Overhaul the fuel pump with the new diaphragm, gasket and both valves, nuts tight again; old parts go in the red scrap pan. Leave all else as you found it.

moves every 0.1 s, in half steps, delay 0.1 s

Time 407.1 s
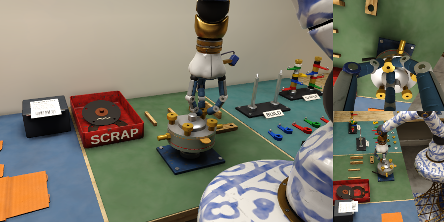C525 R526578424500600501508501400019t500483646i515507645m487512646e522463361

R500496500500494500500t500504499i494498498m504495498e493502497
R500496500500486500500t500499500i501499500m500501500e490504495
R499496498500474500500t500499500i501500500m499501500
R499496498500458500500t500498499i501501499m499501499
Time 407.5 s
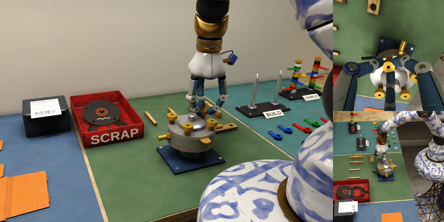C525 R526578424500600501519501402023t500481646i518507646m486514646e521463360

R500498500500430500500t500498499i501501499m498501499
R500498500500406500500i502501499
R500498500500398500500
R500498500500396500500i501500500
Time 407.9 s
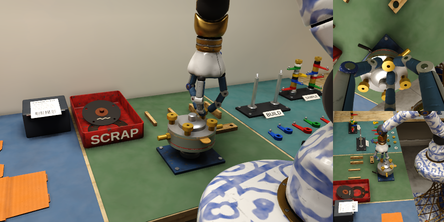C525 R526577424500600501574500432026t500479645i519508645m485514645e526460362

R502498499500396500500t500499501i501502501m497499501
R500498500500396500500m496498501
R500500500500396500500t500498501i501503501
R500500500500396500500
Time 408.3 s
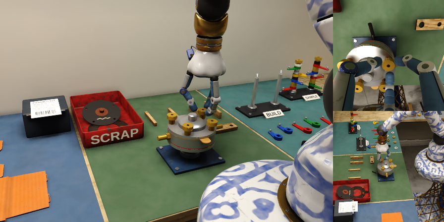C525 R526577423501600501600499495028t500478646i520510646m482513646e531459363

R502500499500396500500m499499500
R500500500500396500500m499499500
R500500500498396501500
R500498500498396501500
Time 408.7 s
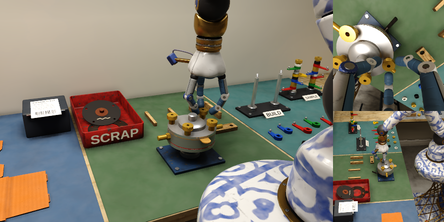C525 R526577423500600501567499574030t500477647i520511646m480512646e538458366

R500500500500396500500
R500502500500402500500
R500500500500438500500
hold
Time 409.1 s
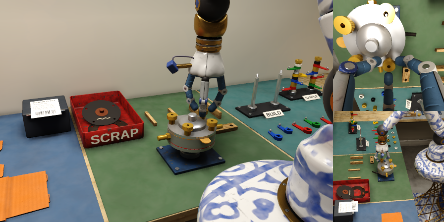C525 R526578423500600501508499600030t500477647i520511646m480512646e542457367

hold
hold
hold
hold
R500502500500504500500t500505500i496498500m504498500
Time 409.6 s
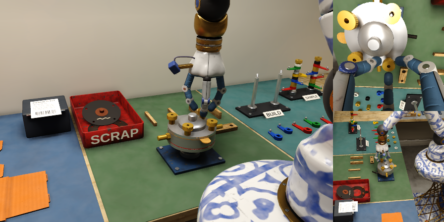C525 R526577423500600501508499600030t500477647i520511646m480512646e542457367

R502504499500508500500
R502502499500510500500t500505500m504498500
R501500502500514500500t500504500i496498500m504498500
R501500502500516500500t500503498i496498498m504497498
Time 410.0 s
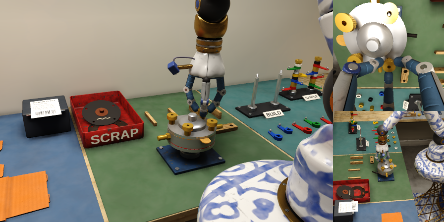C525 R526578423500600501515499599022t500482647i517509647m484510647e541458367

R500500500500524500500t500508496i489495495m510494495
R500500500500556500500t500513493i483492491m515491491
R500500500500588500500t500513493i482492490m516490490
R500498500500604500500t500513494
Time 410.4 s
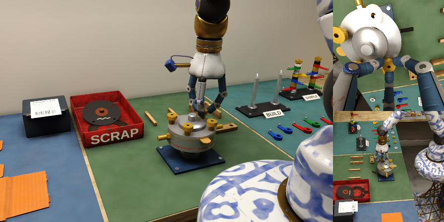C525 R526578423500600500545499590020t500483646i518507646m486510646e540458367

R500498500500606500500t500513494i481495490m514487490
R500498500500608500500i480497491m512484491
R501498502500610500500t500514493i478498490m511482490
R502500499500608500500t500516492i477498489m513479489
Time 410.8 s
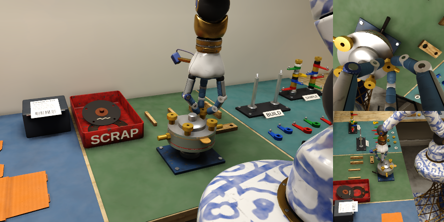C525 R526578424500600500598500521018t500483646i516502644m489514645e533459365

R501498497502602499500t500518491i476500489m513476487
R500498500500482500500i476502489m512474487
R501500497i476505489m511471486
Ri478505490m512471485
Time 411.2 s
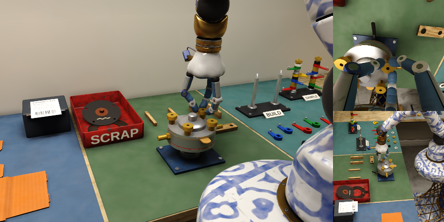C525 R526578425500600501600500506017t500483646i513502644m487514646e532459364

hold
Ri481504492m515472485
R500498493t500514493i487500494m514479488
R500488493t500505498i495501499m505493497
R500472493t500499500i501500500m500501500
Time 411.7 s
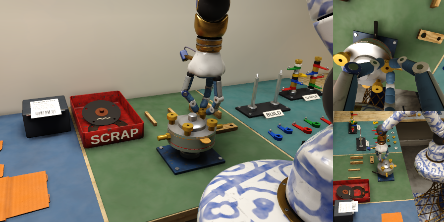C525 R526577425500600501600500508016t500483646i512503643m486513646e533459364

R499456496t500498500i502500500m498503501
R498444497t500492502i507503502m493506502
R494430483t500488501i512508503m488504501
R488418463t500484501i516512503m485505501
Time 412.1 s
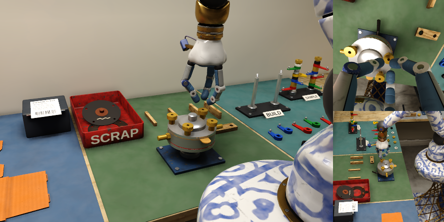C525 R525567423500600501600500508022t500480646i514505644m484514646e537454356

R483410444t500482500i518513502m483507500
R479410439t500482500i518512501m482508500
R483434449t500485500i515510500m486507500
R489464464t500491500m491504500
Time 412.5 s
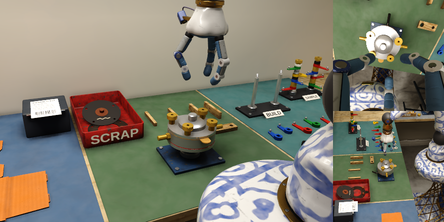C525 R521548412499600501600501509065t500458647i534519647m465521647e549448342

R494486483
hold
hold
hold
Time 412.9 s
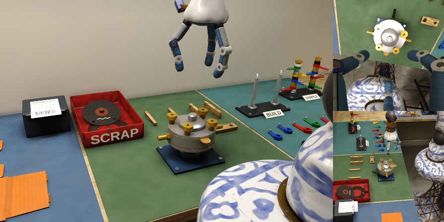C525 R520545408500600501600500509079t500452647i541524646m459524647e551447341

hold
hold
hold
hold
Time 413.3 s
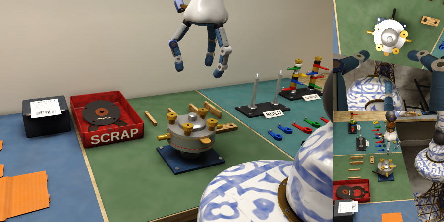C525 R520545408500600500600500509079t500452647i541524646m459524647e551447341

hold
hold
hold
hold
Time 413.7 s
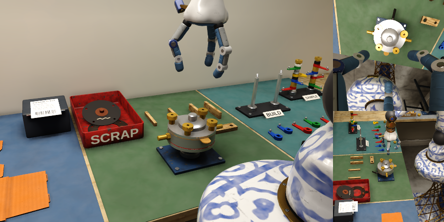C525 R520545408500600500600500509079t500452647i541524646m459524647e551447341

done
